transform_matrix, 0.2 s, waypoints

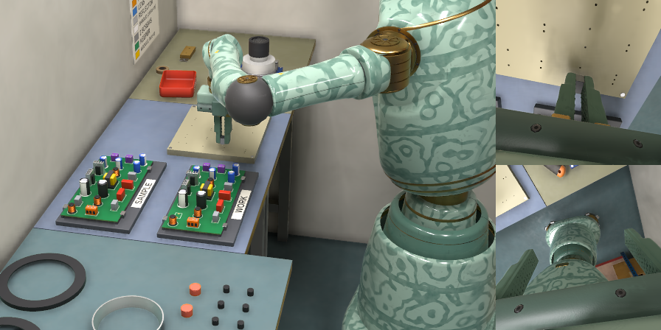R 402 -129 301, 0 0 -100, 0 -100 0, 110. L 482 248 33, 0 0 -100, -98 -20 0, 9. Base. Camera -228 1787 953, 33 -80 -51, -92 -39 1
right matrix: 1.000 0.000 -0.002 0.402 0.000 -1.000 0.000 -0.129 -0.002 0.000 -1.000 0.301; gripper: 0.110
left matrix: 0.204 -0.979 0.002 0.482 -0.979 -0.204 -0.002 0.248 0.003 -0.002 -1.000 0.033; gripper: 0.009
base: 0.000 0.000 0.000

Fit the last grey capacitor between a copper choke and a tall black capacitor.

right matrix: 1.000 0.000 -0.001 0.402 0.000 -1.000 0.000 -0.129 -0.001 0.000 -1.000 0.301
left matrix: 0.198 -0.980 0.000 0.479 -0.980 -0.198 -0.003 0.281 0.003 0.000 -1.000 0.058; gripper: 0.000
